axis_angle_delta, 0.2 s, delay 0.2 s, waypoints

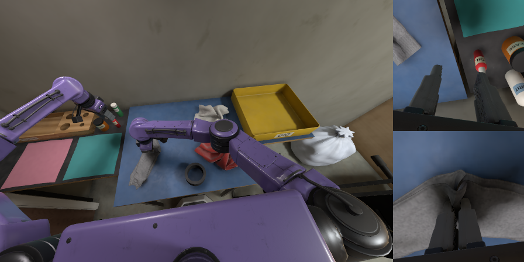R 439 193 17, 0 8 -100, -100 1 0, 9. L 593 380 148, 15 -6 -99, 42 91 1, 44. Base. Head -8 58. Camera 117 -10 673, 53 -7 -85, -14 -99 0

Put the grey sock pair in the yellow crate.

right position: -0.3 -2.0 5.0; rotation: -1.00 0.05 -0.08 5.9; gripper: 0.6
left position: 0.1 -0.1 0.0; rotation: 0.27 0.33 0.90 0.6
base: 0.0 0.0 0.0
